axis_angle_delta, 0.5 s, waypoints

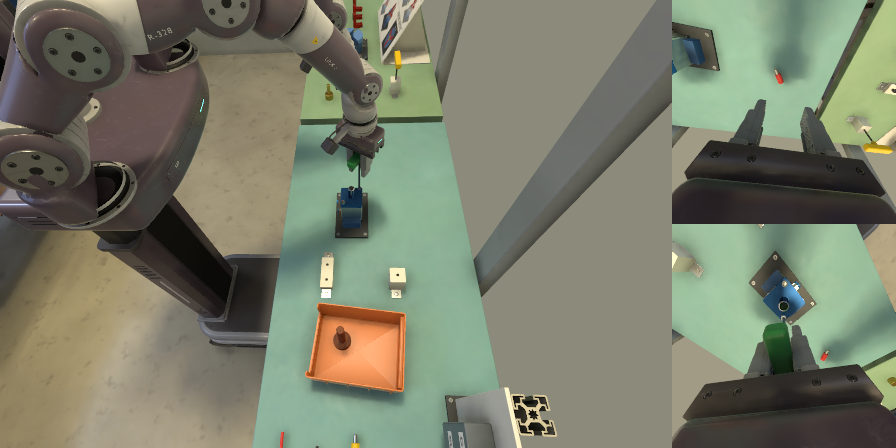R 483 37 1025, 0 0 -100, -84 54 0, 24. L 463 258 1048, 19 3 -98, 1 100 3, 50. Base. Camera 479 -482 1602, -7 53 -85, 100 4 -6

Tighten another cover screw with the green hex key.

right position: 0.0 0.0 -0.1; rotation: 0.00 0.00 1.00 62.8; gripper: 0.0
left position: 0.0 0.0 0.0
base: 0.0 0.0 0.0
